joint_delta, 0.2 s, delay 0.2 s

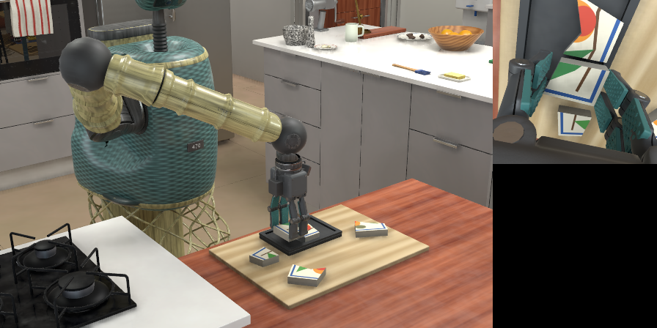R joints 126 31 50 108 -64 -64 -24, 701 -97 69, 0 0 -100, 99 -11 0, 62. Torso joints 474. Camera 1804 -1165 818, -71 61 -36, 66 75 -3

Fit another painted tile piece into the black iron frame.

R492495495500495510503492
